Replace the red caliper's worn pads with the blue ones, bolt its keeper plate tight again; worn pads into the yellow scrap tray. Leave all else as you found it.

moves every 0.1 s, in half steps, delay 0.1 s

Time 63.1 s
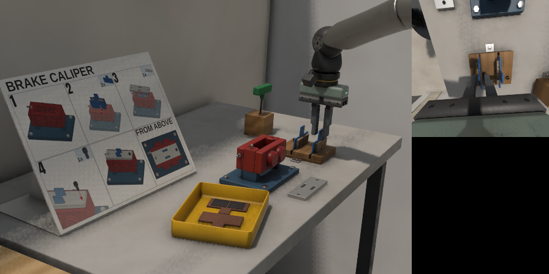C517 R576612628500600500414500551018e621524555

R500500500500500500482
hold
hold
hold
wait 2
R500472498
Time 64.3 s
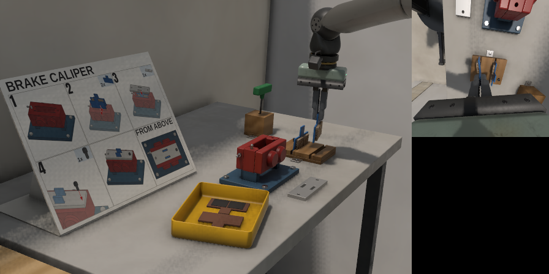C517 R572599624500600500403500523003e622520551

R462468457498396500500e508494492
R461470455498394500500e506494493
R460472457500396500500e508494493
R459474454500396500500e507498495
R459476454500396500500e504500499
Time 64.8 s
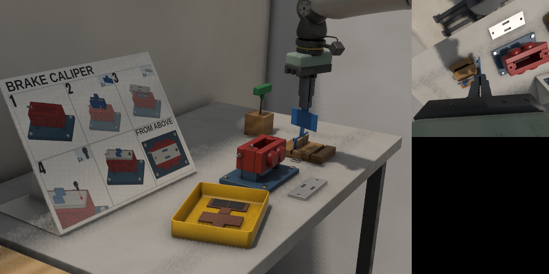C517 R561590611500600500429500430003e624518548

R461478453500396500500e503502503
R459480452500396500500
R459484452498394500500
R457486452498394500500
R457490452500398500500e500514520
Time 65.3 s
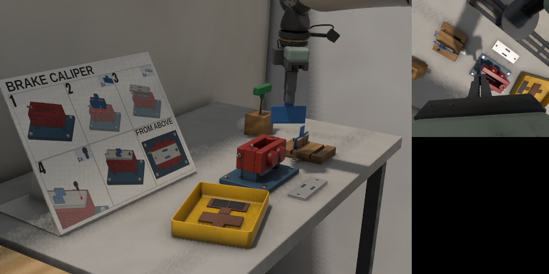C517 R550584598500600500522500403003e625519549

R454504449500404502500e496518526
R457522452500418502500e491520525
R472536467500452500500e493518521
R490542488500484500500
R500528500
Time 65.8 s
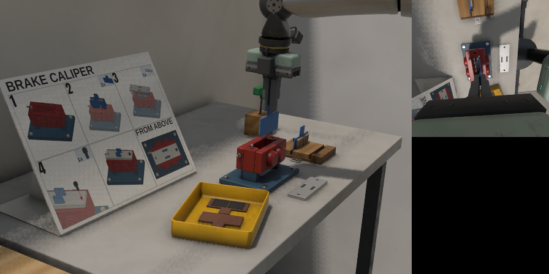C517 R539588586500600500585500448003e624523555

hold
R500500500
hold
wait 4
R500502500
R500506500
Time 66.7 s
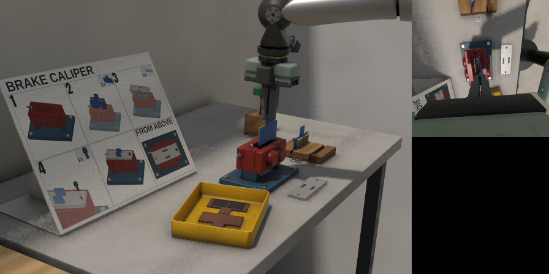C517 R539591586500600500586500448003e624524556

R500510500
R500514500
hold
R500502500
hold
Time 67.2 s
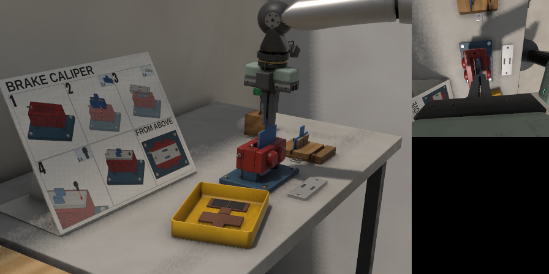C517 R539594586500600500586500448003e624525556

hold
R500522500
R500544500
R500544500
R500532498
R502518498
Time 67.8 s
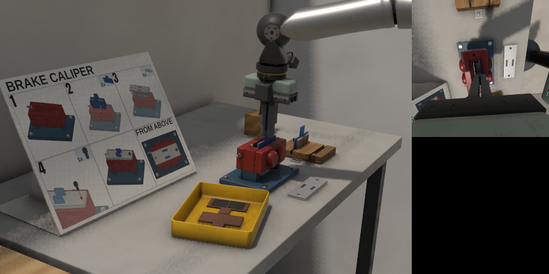C517 R539601586500600500586500448003e623526558

hold
hold
R500502502500500500511
hold
hold
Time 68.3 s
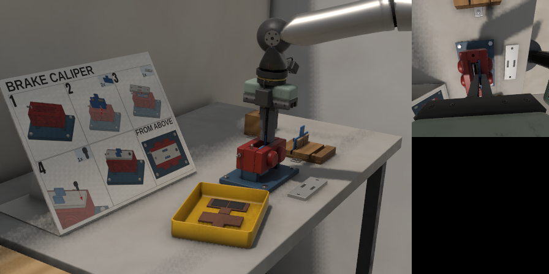C517 R539604586500600500586500448014e623527559

hold
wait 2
R500476498
R502452502
R509438516
R519436535498500500504e511498496
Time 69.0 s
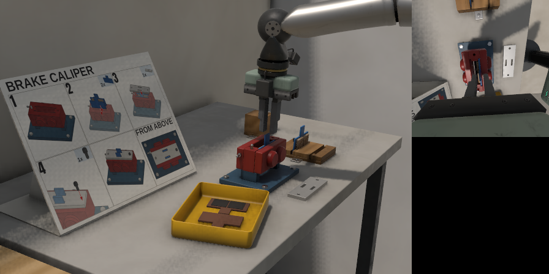C517 R539597586500600500586500448014e624525557

R532454558e516508512
R540480578e516516520
R545496586e515522524
R547504586e515528526
R547510586e512530527
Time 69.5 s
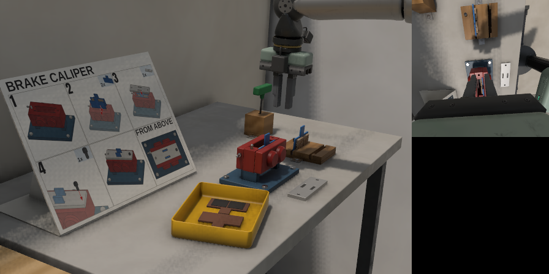C517 R549588605500600499586500448018e628528560

R545518586e510530529
R545524584e508534530
R544530581e506536530
R538544572e506538530
R529554555e507536526
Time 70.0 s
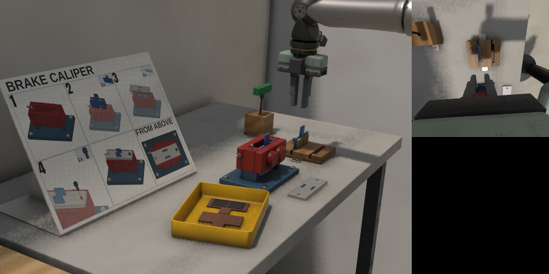C517 R562595628500600499586500448018e630537568

R517554532e506526518
R506544510e506514510
R500524500e505506503
hold
R498500500
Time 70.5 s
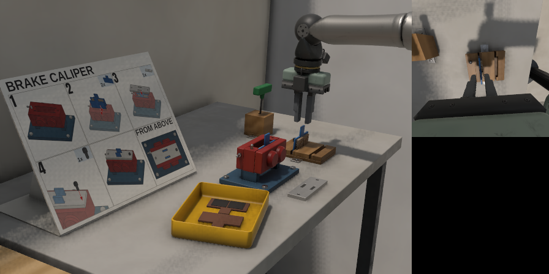C517 R565606634500600499586500448018e631544573

hold
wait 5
R500512500
R500526500
R500530500
R500524500
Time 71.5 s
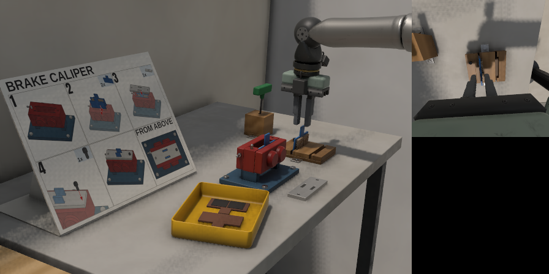C517 R565609634500600500586500448018e632544573

R500514500
hold
hold
R500500500500500500482
hold
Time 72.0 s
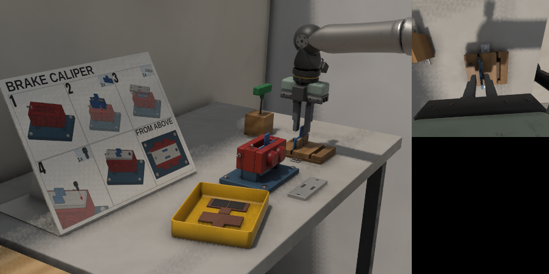C517 R565612634500600500586500448018e632545574

hold
hold
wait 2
R500476500
R499452496
R486434479
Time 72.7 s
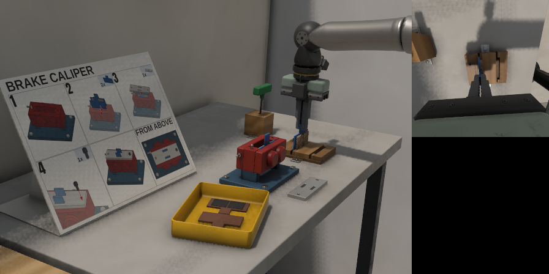C517 R565609634500600499586500448003e632545574

R472430459e491468477
R461436442e489466475
R457446435e486466472
R452454430e484466472
R451460426500500500500e482468471
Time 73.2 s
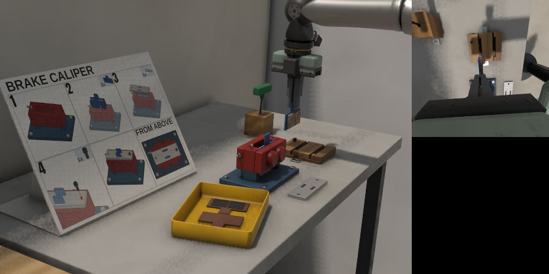C517 R556592620500600500586500448003e629536567

R449464423e481470473
R449468423e479474475
R447474423e477476476
R447484423e474480478
R452504428e477488483
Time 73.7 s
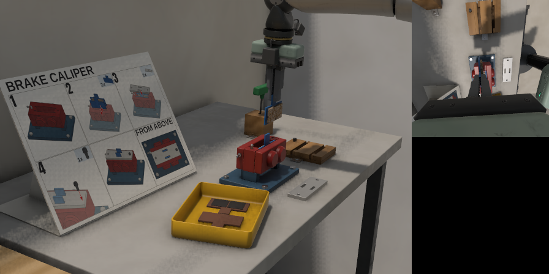C517 R541584599500600500586500448003e623528560

R462524440e481496492
R479536467
R494538490
R500524500
hold
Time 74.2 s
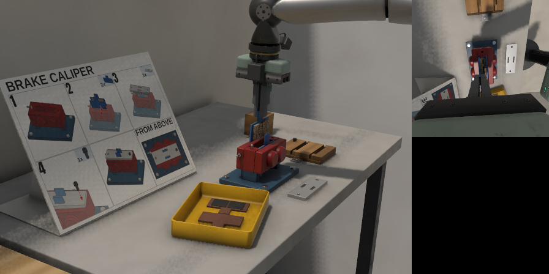C517 R534591588500600500586500448003e619526558

hold
hold
hold
R500500500
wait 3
R500502500
R500506502
R500510502
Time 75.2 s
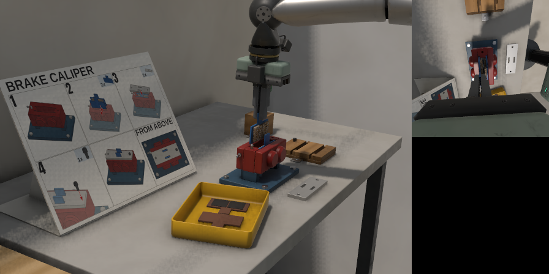C517 R534592589500600500586500448003e619527558

R500514500
hold
hold
hold
R500522500
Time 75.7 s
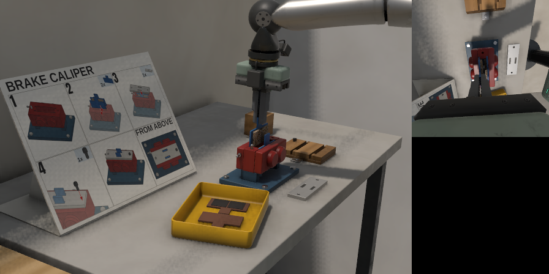C517 R534594589500600500586500448003e619527559

R500544500
R500544500
R500532498
R500518500
hold
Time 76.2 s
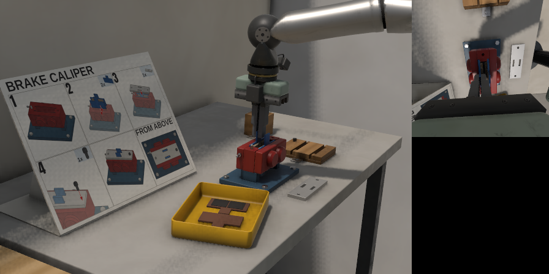C517 R534603589500600500586500448003e619529561

hold
R500502500500500500511
hold
hold
hold
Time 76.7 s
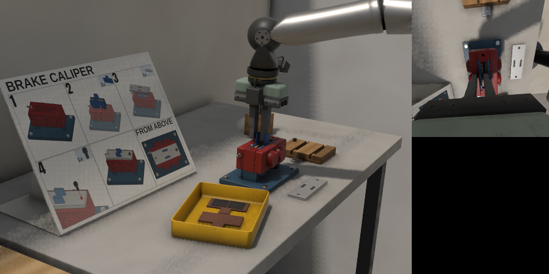C517 R534604589500600500586500448014e619529561

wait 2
R500474500
R503450497e506488489
R521444486e523478480
R542454476500500500540e540468468
R561488464500500500540e556466461
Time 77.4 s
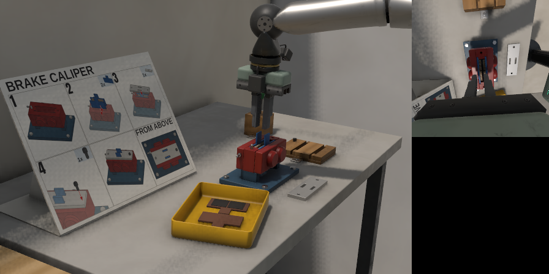C517 R536595587500600500586500448014e621526558

R573528457500500500532e564470461
R575554457e561478466
R568564460e551486472
R559574466e538494484
R549578472e526500495
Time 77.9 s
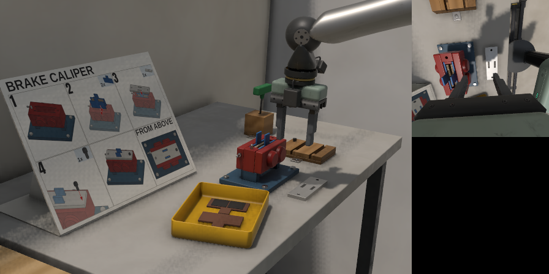C517 R556605575500600500586501448058e639519547

R529570482e508508508
R512552492
R502528498
hold
R500502500
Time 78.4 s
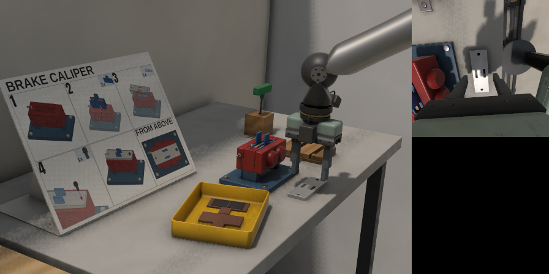C517 R562619572500600500586500448058e640520549

hold
hold
hold
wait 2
R500514500
R500530500
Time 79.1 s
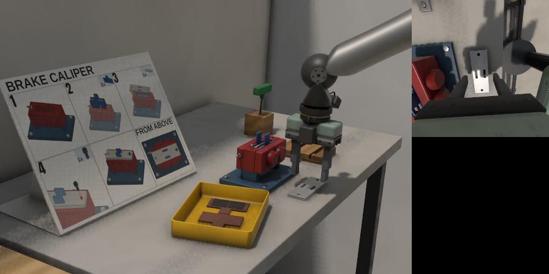C517 R562620572500600500586500448058e640520549

R500534500
R500526500
R500516500
hold
hold
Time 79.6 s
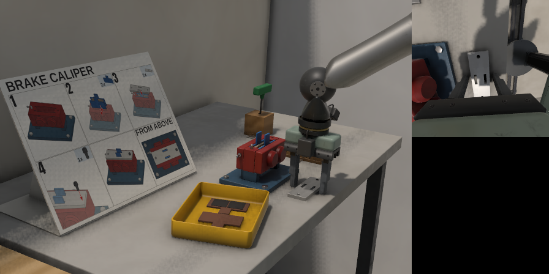C517 R562626572500600500586500448058e638523552

R500498500500500500473
hold
R500500500
hold
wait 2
R498476502
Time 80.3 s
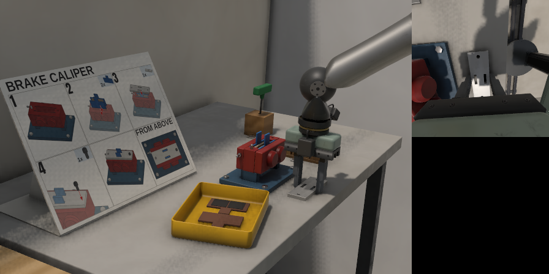C517 R562626572500600500586500448041e638522552

R493448503
R481428510
R469420520e493494492
R458420526e483500504
R451424528e469504512
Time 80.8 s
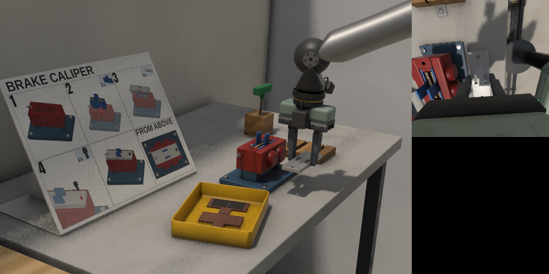C517 R557609575500600500586500448041e638520549

R444432533e459508518
R439440538e450514524
R434458539e442522530
R435480537e441528534
R458510524
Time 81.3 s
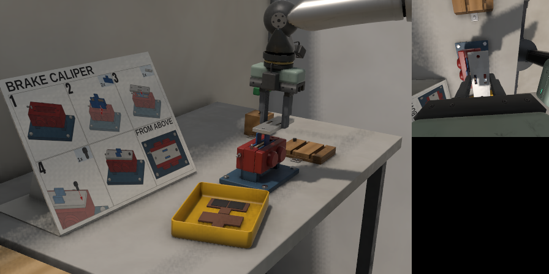C517 R540594585500600500586500448041e626523555

R486530509
R500522502
R500508500
hold
hold
hold
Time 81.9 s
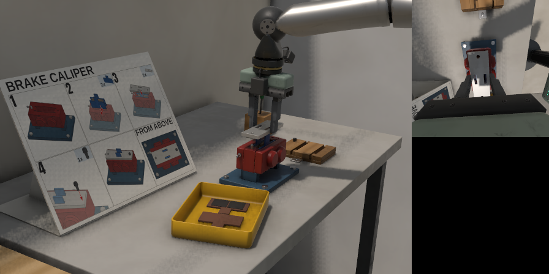C517 R536598587500600500586500448041e621527559

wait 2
R500502500
R500506498
R500512498
R500512500
R500508500
R500502500
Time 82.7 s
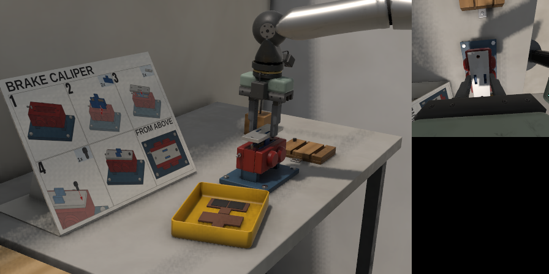C517 R536600587500600500586500448041e621527559

hold
hold
R500512500
R500522500
R500522500
R500516498
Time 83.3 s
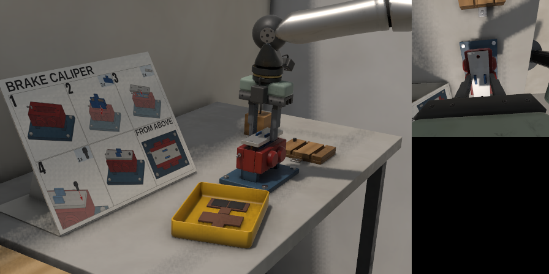C517 R536603587500600500586500448041e621528560

R498510500
hold
hold
R500502498500500500513
hold
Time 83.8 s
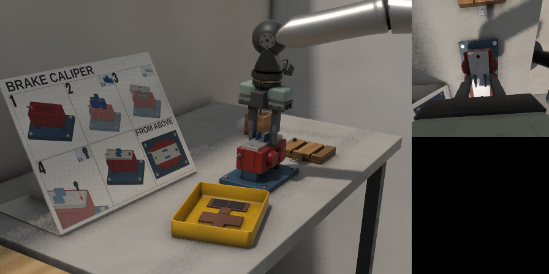C517 R536605587500600500586500448041e621528560

hold
hold
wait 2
R500476502
R504454509500498498500
R518454539500492500500e511504505
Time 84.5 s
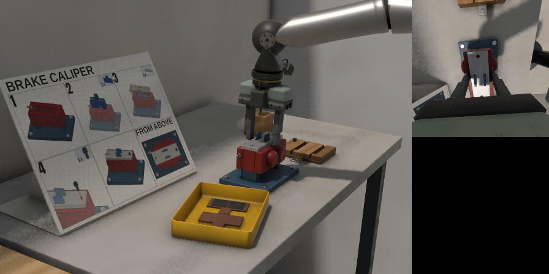C517 R536602587500600500586500449054e621527559

R530468570500484500466e520520521
R540486587500480500500
R540500587500476500500
R542508589500476500500
R540514589500476500500
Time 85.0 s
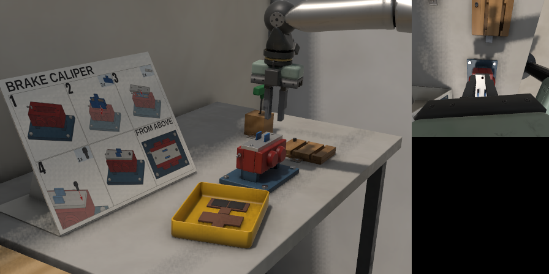C517 R545596605500600500593500463020e625532564

R540518589500474500500
R540522589500474498500e503546533
R538528586502476500500e502550535
R537534582502476500500e499548533
R535544575502480500500e496546530
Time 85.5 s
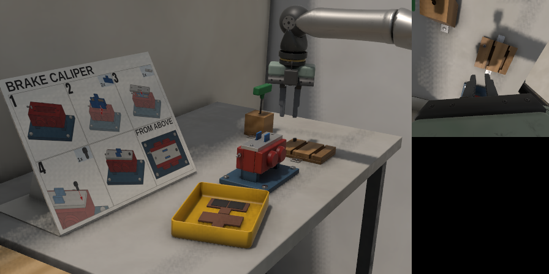C517 R556602630500600499599500486020e627545574

R527554563500484500500e496546526
R517552536500490500500e500534518
R506544511e507518508
R502524500e505508503
hold
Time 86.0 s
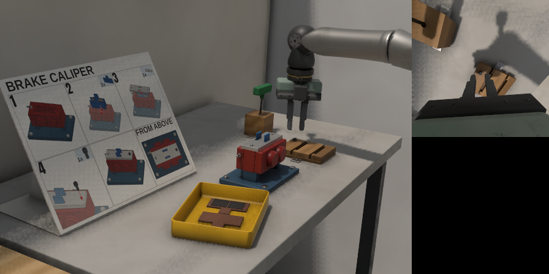C517 R562615643500600499600500499020e627555580

hold
hold
hold
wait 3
R500512500
R500524502
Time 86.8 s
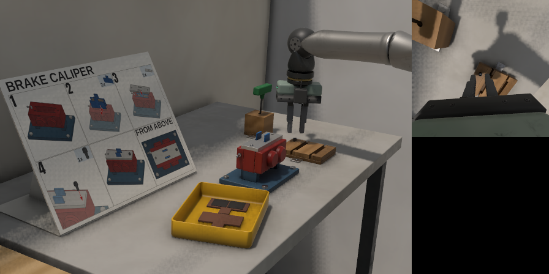C517 R562616643500600500600500499020e627555580

R500528502
R500522500
R500512500
hold
hold
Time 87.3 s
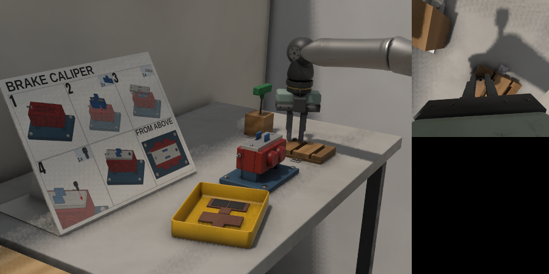C517 R562621643500600500600500498020e627557581

R500500500500500500480
hold
hold
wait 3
R500472500
R499444496500498500500
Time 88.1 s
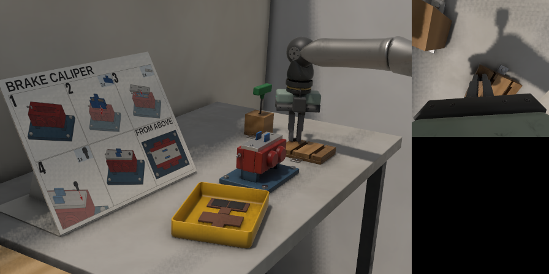C517 R562621643500600500600500498009e627557581

R490430473500490498500
R478428450500478498500e507460477
R470432430500470500500e511460478
R468440421500468500500e509460475
R465448417498468500500
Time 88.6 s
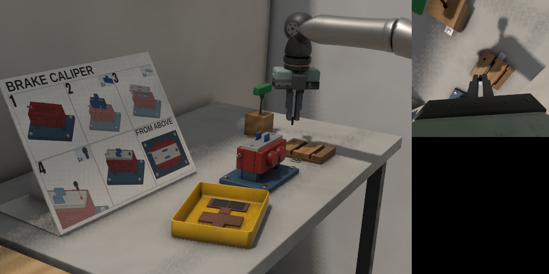C517 R558603633500600500599500513009e628548576

R464454414498466500500
R462462412498466500500
R460468409500468500500
R462488414500470502500e501482488
R466510421498476502500e499494496
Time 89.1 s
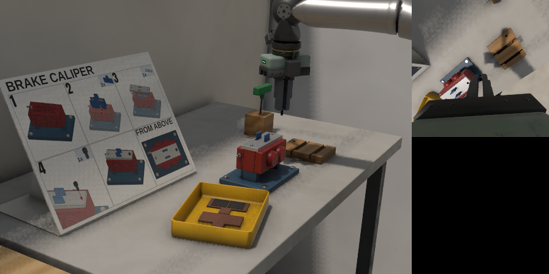C517 R548591609501600501590499544009e628537568

R481532455498486500500e499504504
R493540484e502512509
R500528500
R500508500
R500500500
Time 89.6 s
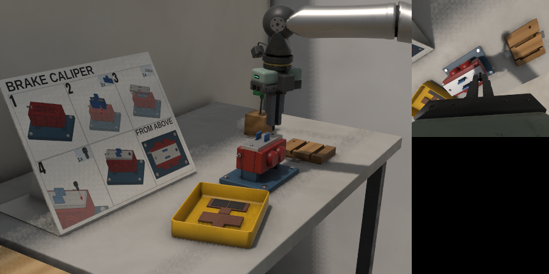C517 R543598598501600500584499554009e628538569

hold
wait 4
R500502500
R500506502
R500514502500500502500
R500518500
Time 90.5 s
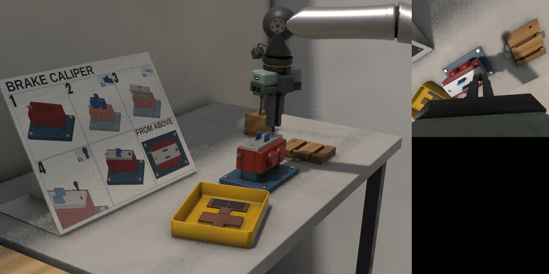C517 R543599598500600500584500554009e628538569

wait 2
R500500500
hold
R500502500
R500506500
R500512500500502500500
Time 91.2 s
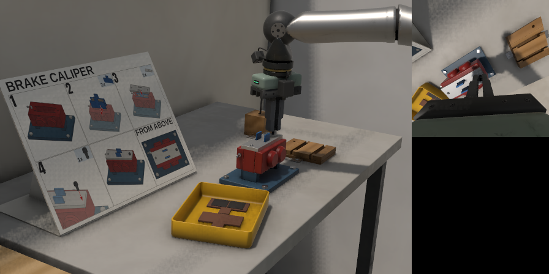C517 R543601598500600500584500554009e629539570

R500508500500518500500
R500502500500540500500
R500502500500572500500
R500502500500600500500e487470477
R500502500500612500500
